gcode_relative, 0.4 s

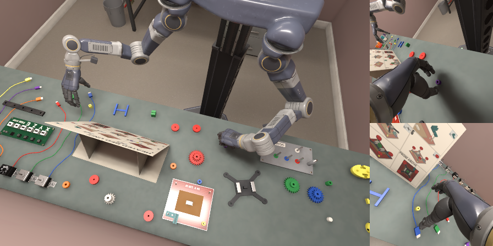R 468 -500 114, 0 0 -100, 96 29 0, 96, tips 15 -12 123, 21 106 124, 4 106 125, -13 107 122, -28 104 102. L 297 212 50, 1 0 -100, 23 97 0, 38, tips 15 -20 124, 24 -73 126, 6 -73 125, -10 -40 66, -21 -39 60. Base. Camera 726 193 921, -42 -21 -88, -50 86 3

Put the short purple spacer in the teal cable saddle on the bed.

T1 G91 G1 X0.1 Y-0.2 Z0.1
T2 G91 G1 X0.2 Y0.0 Z-4.9 A0.0 B0.0 C0.0 S30.5
T2 M100 (thumb) -0.1 -4.3 0.0
T2 M100 (index) 0.0 4.4 0.0
T2 M100 (middle) 0.0 3.2 0.0
